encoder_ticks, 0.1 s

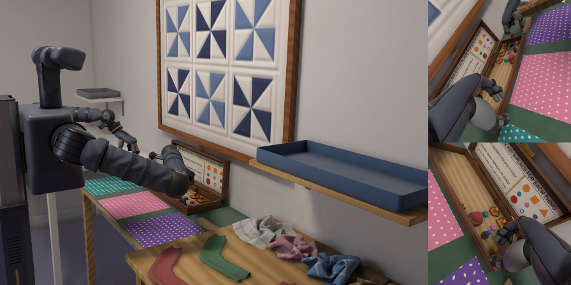R joints 64 24 -77 98 42 -66 43, 554 10 97, 1 0 -100, 85 52 0, 26, tips 15 27 125, 24 67 125, 6 67 125, -10 40 66, -21 39 60. L joints 45 89 -50 115 102 -50 -24, 445 355 178, 0 0 -100, -72 70 0, 29, tips 14 -25 125, 24 -69 125, 7 -69 125, -10 -40 66, -21 -39 60. Torso joints 630. Base. Camera -215 -1473 705, 52 82 -23, 85 -53 1
2773,2323,1175,3164,2526,1293,2536,26,15,27,125,24,67,125,6,67,125,-10,40,66,-21,39,60,2556,3064,1474,3357,3203,1479,1773,29,14,-25,125,24,-69,125,7,-69,125,-10,-40,66,-21,-39,60,630,0,0,2048

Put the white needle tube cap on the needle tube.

2759,2399,1177,3241,2541,1304,2522,25,15,26,125,24,67,125,6,67,125,-10,40,66,-22,39,59,2556,3065,1474,3358,3203,1479,1773,29,15,-25,125,24,-69,125,7,-69,125,-10,-40,66,-21,-39,60,631,0,0,2048
